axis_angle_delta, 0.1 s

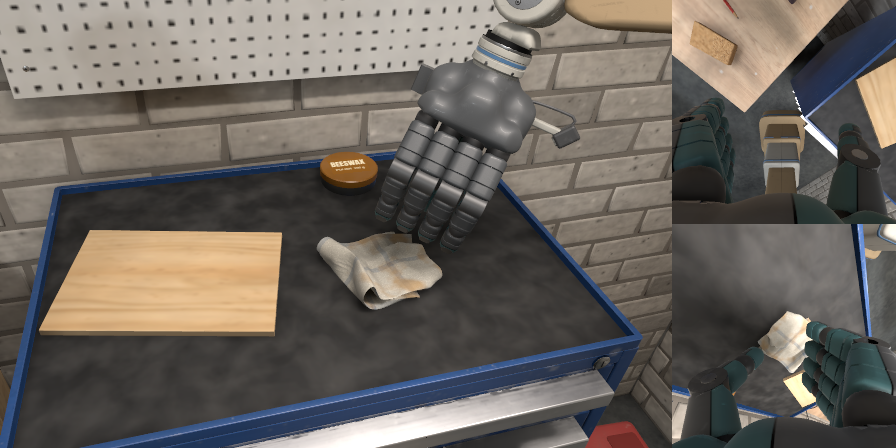R 405 -558 1050, 19 29 -94, -19 95 25, 59, tips 0 -44 180, 43 41 183, 14 41 183, -14 41 183, -43 41 183. L 655 -26 1133, 0 0 -100, 0 -100 0, 156, tips 0 97 180, 43 -93 183, 14 -93 183, -14 -93 183, -43 -93 183. Camera 230 3 1456, 38 -70 -61, -87 -50 4

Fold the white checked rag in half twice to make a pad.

right position: -0.4 -0.6 -0.1; rotation: -0.12 -0.36 0.92 25.4; gripper: 6.0; thumb: 0.0 0.0 0.0; index: 0.0 0.0 0.0; middle: 0.0 0.0 0.0; ring: 0.0 0.0 0.0; little: 0.0 0.0 0.0
left position: 0.0 0.0 0.0
